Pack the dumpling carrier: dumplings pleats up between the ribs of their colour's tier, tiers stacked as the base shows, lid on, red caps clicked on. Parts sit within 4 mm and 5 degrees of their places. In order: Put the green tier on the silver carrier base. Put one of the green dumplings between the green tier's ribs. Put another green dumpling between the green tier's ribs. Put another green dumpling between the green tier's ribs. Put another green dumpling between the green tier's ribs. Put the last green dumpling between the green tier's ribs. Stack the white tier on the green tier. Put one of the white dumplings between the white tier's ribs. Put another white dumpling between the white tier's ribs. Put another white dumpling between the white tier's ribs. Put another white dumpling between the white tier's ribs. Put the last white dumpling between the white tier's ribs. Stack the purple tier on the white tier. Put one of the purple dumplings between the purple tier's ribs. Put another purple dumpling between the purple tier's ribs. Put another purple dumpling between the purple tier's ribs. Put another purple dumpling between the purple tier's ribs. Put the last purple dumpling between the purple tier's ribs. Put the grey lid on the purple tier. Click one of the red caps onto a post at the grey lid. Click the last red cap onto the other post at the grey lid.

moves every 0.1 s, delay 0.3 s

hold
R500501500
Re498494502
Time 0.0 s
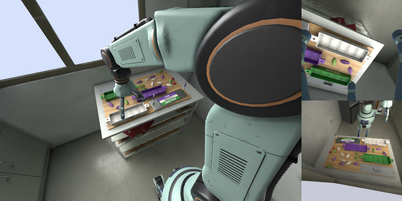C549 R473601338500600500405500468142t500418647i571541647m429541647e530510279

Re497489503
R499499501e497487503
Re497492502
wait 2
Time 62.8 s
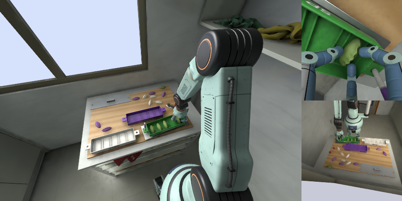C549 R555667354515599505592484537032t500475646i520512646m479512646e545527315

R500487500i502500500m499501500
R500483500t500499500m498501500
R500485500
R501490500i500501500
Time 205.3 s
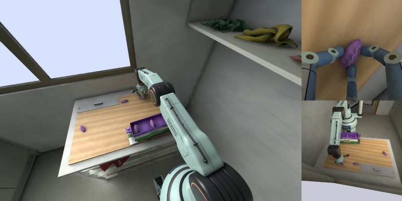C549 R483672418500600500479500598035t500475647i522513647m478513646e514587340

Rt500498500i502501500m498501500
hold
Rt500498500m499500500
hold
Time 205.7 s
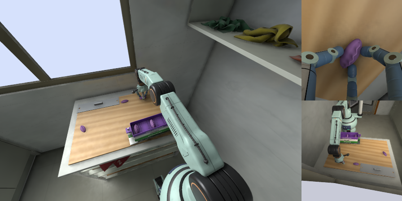C549 R484671416501600498479502598036t500474647i522514647m477514646e515585340

hold
R500502500
R501503500500501500500t500505500i496497500m504498500
R501503500
Rt500505500i496497500m504498500
Rt500502499i498498499m501499499
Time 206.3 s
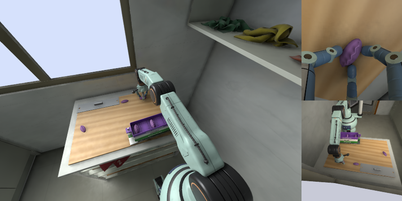C549 R484672416501600498479502598039t500473647i524514647m477514646e515585340

Rt500505498i494496497m505496498
Rt500506497i492495496m506495497
Rm507495498
Rt500506498
Ri494496498m506496498
hold
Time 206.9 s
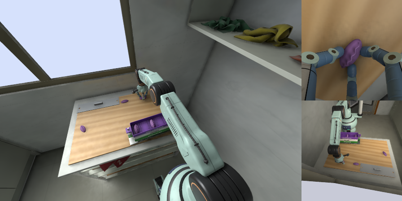C549 R485672416501600498480502598031t500477646i520512646m480512646e515585340

R500500500
R500499500
R500496500
R500490500
R501481498500501500500
R504474495500503500500
R510472485500509499500
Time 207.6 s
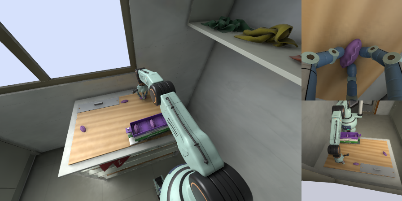C549 R485671416501600498480502598030t500477646i519512646m480512646e515584339

R516474475501514498500
R520478470501517497500
R521484468501519497500
R521487468501519498500
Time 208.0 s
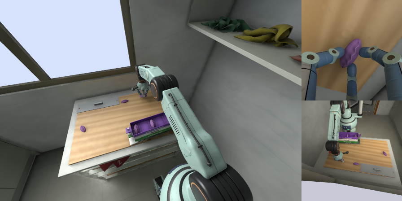C549 R488661411501600499490502599030t500477646i519512646m480512646e517565335

R521488467501519498500
R522488467501519498500
R521488468501519498500
R521487468502519498500
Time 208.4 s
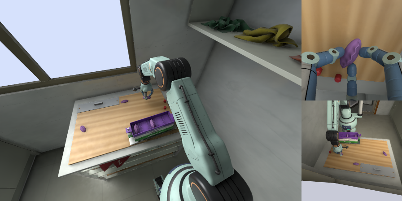C549 R495654399504600500514499599030t500477646i519512646m480512646e520549328

R521487468502519498500i497496498m505496497
R521488468502519498500
R521488468502519498500
R521487467502519498500
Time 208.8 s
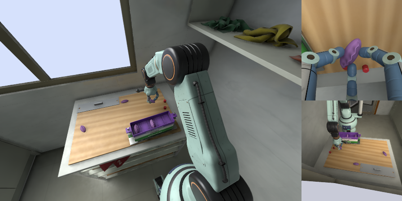C549 R505649385507600502541495591029t500477646i519512646m480512646e525535319

R521488468502518498500
R521488468502519499500
R521488468502519499500
R521488468502519498500
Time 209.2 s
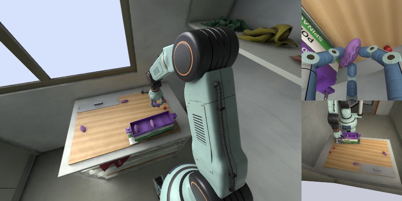C549 R514644371510599504565491575029t500477646i519511646m481511645e530524308

R520489469502518498500t500506498m503496499
R518494472503516499500
R515501477502514499500
R510511485501509499500
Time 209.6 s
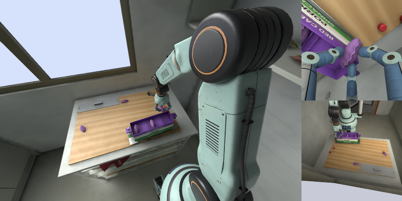C549 R523639357512599505584487553029t500477646i519511646m481511645e535515296

R505520493500504499500
R502522497
R500519499500501500500
R500511500i497498499m504495498
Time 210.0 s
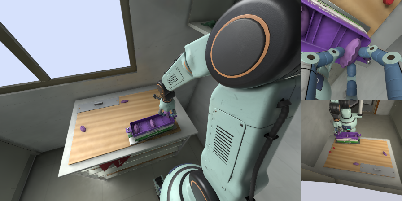C549 R530640346515599506593484534029t500477646i519511646m480511646e537512291

hold
hold
hold
R499504500501499501500i496496498m506496497
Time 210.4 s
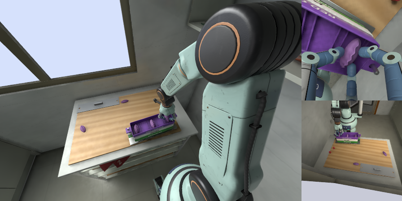C549 R530647346515599505593484533029t500477646i519511646m480511646e536514295

R499508500502498501500t500505498i498497499m504497498
R500507500t500504499i499498500m503498499
Rt500503499i500499500m501498499
Rt500502499m501499499
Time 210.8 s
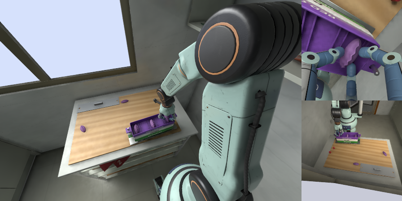C549 R530647346514599506593484534029t500477646i519511646m480511646e536514295

Rt500500499i501500500m499500500
hold
Rt500501500
Rt500501500
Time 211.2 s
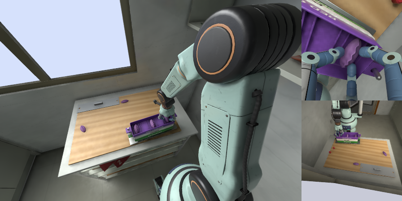C549 R530649346514599507592484535030t500477646i520512646m480512646e536515296

hold
R500500500t500499500i501500500m499500500
R500497500t500498500i501501500m499501500
R500493500
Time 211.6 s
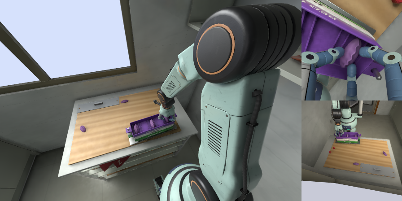C549 R530649346514599507592484535031t500477646i520512646m480512646e536515296

R500487500i502501500
R500483500t500499500m499500500
R501485500
R500490500
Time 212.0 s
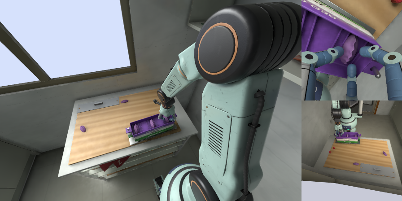C549 R530647346514599507592484535034t500475646i521513646m479513646e536514293

R500495500m499501500
hold
hold
hold
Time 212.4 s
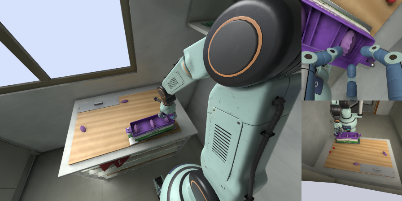C549 R530642346514599507592484535035t500474646i522513646m478513646e538512290

R500500501500498500500i499499500m500499500
R500500501499494500500
R500499500499490499500
R500499500498486499500
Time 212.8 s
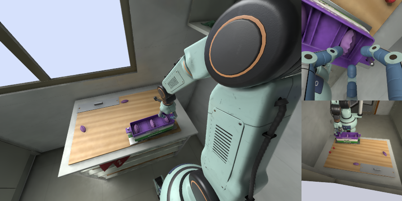C549 R530641346514599507592484535036t500474646i522513646m477513646e538512290

R500498500498483499500
R500498500498481499500
R500498500498481499500
R500499500498481499500
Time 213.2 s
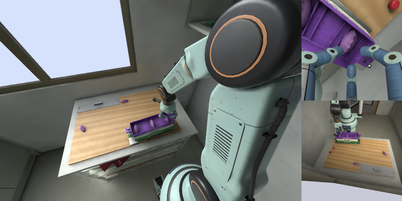C549 R530641346514599508583484554035t500474646i522512646m477513646e538512289

R500499500498481499500
R500498499498481499500
R500498499498481499500
R500499500498481499500
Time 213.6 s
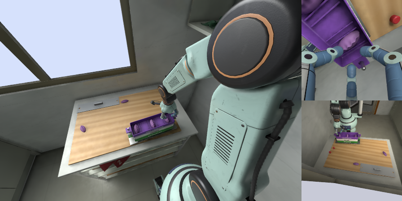C549 R530640346513599509566485573035t500474646i521512646m477513646e538511289

R500499500498481499500
R500498500498481498500
R500498500498481498500
R499498500498481499500
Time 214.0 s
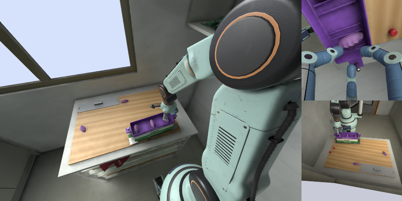C549 R530639346512599509542487590035t500474646i521512646m477513646e539511288

R499499500498481499500
R500499500499481499500
R500499500499481499500
R500498500498482498500
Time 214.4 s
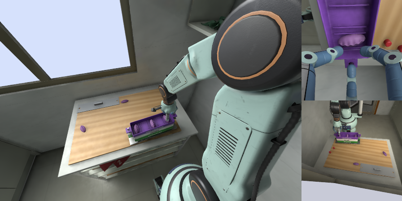C549 R530639346512599510511489599035t500474646i521512646m477513646e539510287

R500498500498482498500
R500499500499481498500
R500499500499481498500
R500498500498481498500
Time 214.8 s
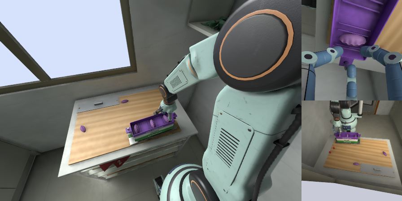C549 R530638346511599511483491598035t500474646i521512646m477513646e539510286

R500498500498481499500
R500499500498481499500
R500499500499481498500
R500498500499481498500
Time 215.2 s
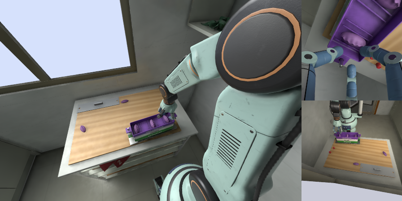C549 R530637346510599511455494589035t500474646i521512646m477513646e540510285

R500498499499481498500
R500500499498482498500
R500503500498483498500
R500506500499485499500
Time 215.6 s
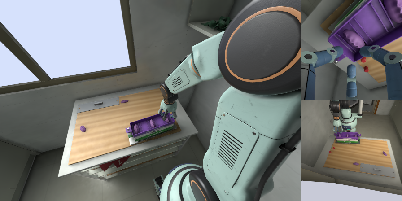C549 R530636346510599513431498572035t500474646i521512646m477513646e540509284

R500510500500490499500
R500512500500495499500
R499508500500498500500
hold
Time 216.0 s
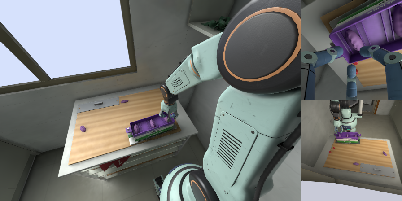C549 R530639346509599513417500556035t500474646i521512646m477513646e539510286

hold
hold
R501505500t500501500i499499500m502500500
R501510500500501500500m502499500
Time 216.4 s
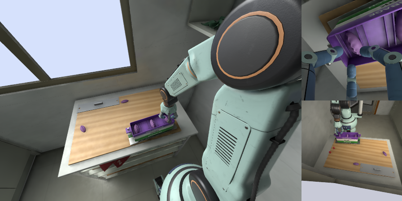C549 R529641346509599513416500554035t500474646i521512646m477513646e539510287

R500513500t500502500
R500514500t500500501i501501501m500500501
R500512500
R500509500i501501500
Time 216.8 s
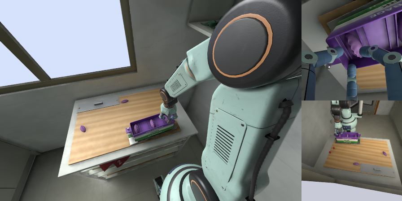C549 R530645346509599513417501555033t500475646i521512646m479512646e538512290

hold
R500501500
hold
Rt500506499i496498500m505497499
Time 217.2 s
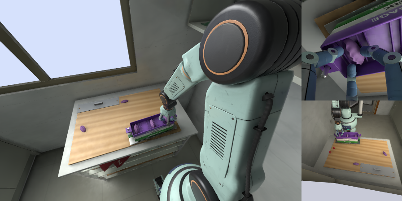C549 R530649346509599513417500555034t500475647i522512647m478512647e537513293

hold
Rt500506500i496498500m505497500
Rt500504500i496498500m504498500
Rt500504500i496498500m504498500
R500501500t500499500i496497500m501500500
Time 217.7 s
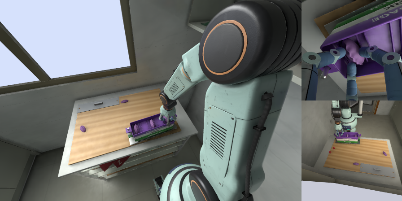C549 R530649346509599513416500555025t500480646i518511646m483510646e537513293

Rt500502499i498498499m503498499
Ri497498498
Rm504499498
hold
hold
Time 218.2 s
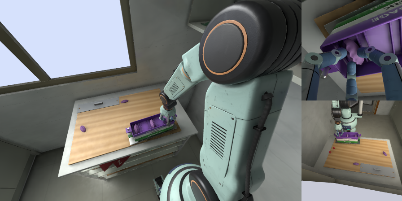C549 R530649346509599513416500555022t500482646i517510647m483509647e537513293

R500500500500501500500
R500500500500502500500
R501500500500503500500
R501501500500503500500
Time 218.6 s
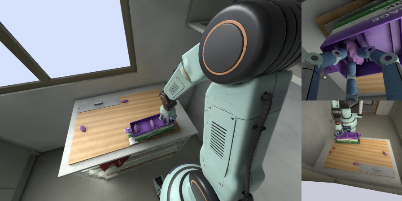C549 R530649346509599513417500556021t500482646i517510646m484509646e537513293

R501501500500503501500
R500500500500503501500
R500500500500503500500
R500501500500503500500
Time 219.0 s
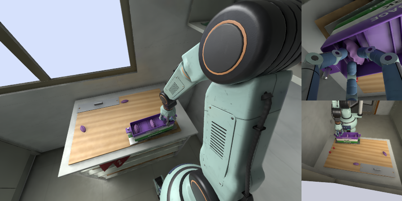C549 R530649346509599513419500559021t500483646i517509646m484509646e537513294

R501501500500503500500
R501500500500503500500
R501500500501503501500
R500501500501503501500
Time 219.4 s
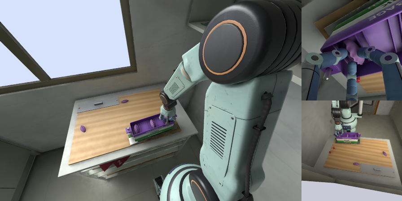C549 R530649346509599512422500563020t500483646i517509646m485509646e537514294

R500501500500502500500
R500501500500502500500
Rt500499500i499500500m500500499
Rt500496500i502501500m497502500
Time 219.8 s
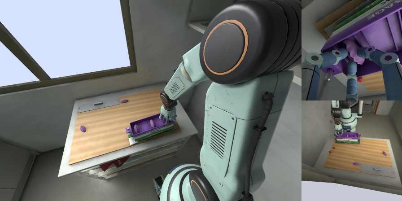C549 R530649346509599513425499566020t500483646i517509646m485509646e537513294

Rt500494500i503502500m495503500
Rt500494500i504503500m495503501
hold
R500498500
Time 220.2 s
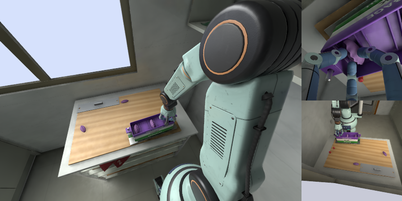C549 R530649346509599513425498567025t500480646i518510646m483510646e537513293

R500493500
R500487500
R500484500
R500485500
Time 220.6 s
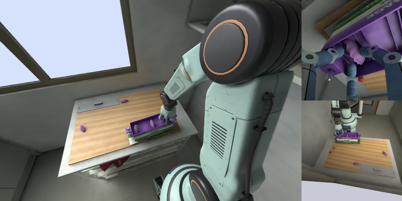C549 R530648345509599513425498567032t500476646i521512646m480512646e538513292

R500491500i500499500
R500497500
hold
hold
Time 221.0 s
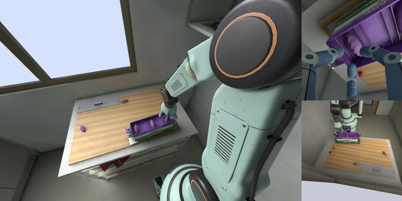C549 R530642345509599513425498567032t500476646i521512646m480512646e539511288

R500495500
R500490500
R500484500
R500480500t500495500i504503500m495503500
R500482500
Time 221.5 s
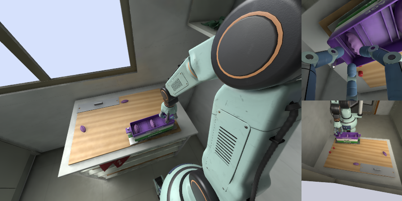C549 R530641345509599513425498567032t500476646i521512646m480512646e539510287

R501487500
R500494500
R500498500
hold
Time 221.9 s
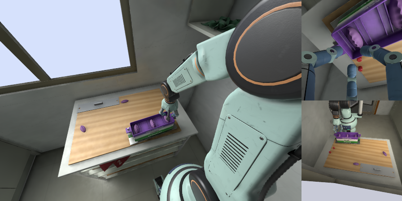C549 R530633345509599513425498567040t500472646i524514646m476514646e541508280

hold
hold
B500503500
B500508500
B500512500
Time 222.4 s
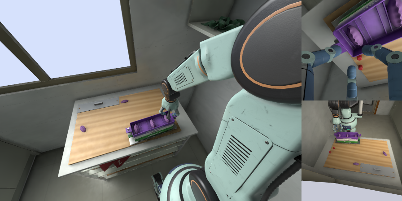C549 R531632345509599513425498567042t500471646i525514646m475515646e542508280

B501516500
B501519500
B501522500
B501525500
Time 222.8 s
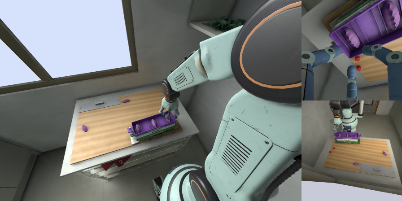C549 R531632345509599513425498567042t500471646i525514646m475515646e541508280

B501529500
B501531500
B501533501
B501534501
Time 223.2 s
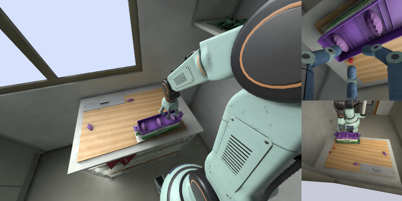C549 R530632345509599513425498567042t500471646i525514646m475515646e541508280

B501536500
B501538500
R499500500 B501538500
B501539500
